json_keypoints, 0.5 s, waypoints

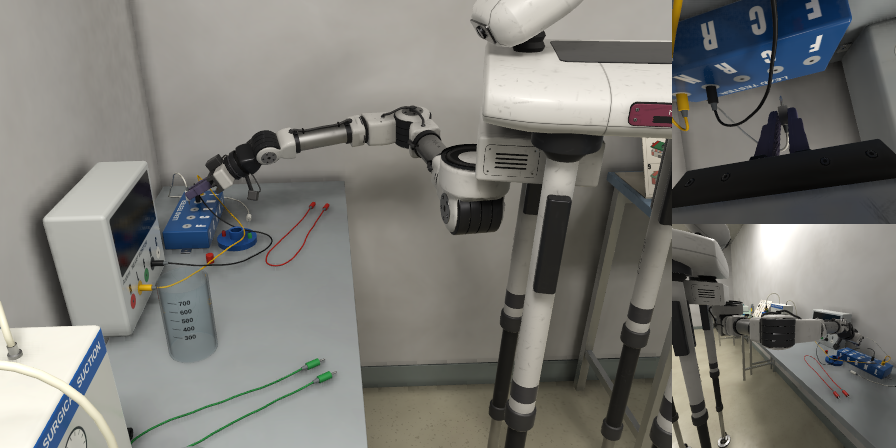R 916 -139 118, 84 20 -50, -23 97 1, 12. Base. Camera 254 1060 688, 21 -87 -45, -97 -23 -2
{"arm": {"points": [815.3, -163.3, 178.3, 919.9, -154.3, 118.1, 912.6, -123.6, 118.2]}, "base": [0.0, 0.0, 0.000]}

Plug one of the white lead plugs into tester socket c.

{"arm": {"points": [816.1, -163.8, 163.0, 919.4, -149.0, 102.9, 914.5, -129.1, 102.9]}, "base": [0.1, 0.0, 0.000]}
